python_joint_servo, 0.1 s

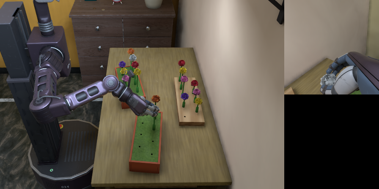R joints 119 89 -107 110 -132 61 -62, 520 -448 189, 73 25 -64, 34 -94 2, 26, tips 15 20 104, 20 57 105, 5 60 105, -8 36 47, -18 35 43. Torso joints 521. Base. Camera 402 -1257 965, 6 76 -65, 100 -8 0
arm.servo_j([2.081, 1.550, -1.876, 1.924, -2.302, 1.060, -1.088])
arm.gripper.move(0.026)
arm.move_thumb(0.015, 0.020, 0.104)
arm.move_index(0.020, 0.057, 0.105)
arm.move_middle(0.005, 0.060, 0.105)
arm.move_ring(-0.008, 0.036, 0.047)
arm.move_little(-0.018, 0.035, 0.043)
torso.move(0.521)
base.move(0.000, 0.000, 0.000)

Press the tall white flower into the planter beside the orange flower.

arm.servo_j([2.079, 1.548, -1.878, 1.923, -2.302, 1.062, -1.089])
arm.gripper.move(0.011)
arm.move_thumb(0.014, 0.038, 0.099)
arm.move_index(0.019, 0.048, 0.102)
arm.move_middle(0.005, 0.049, 0.102)
arm.move_ring(-0.008, 0.037, 0.047)
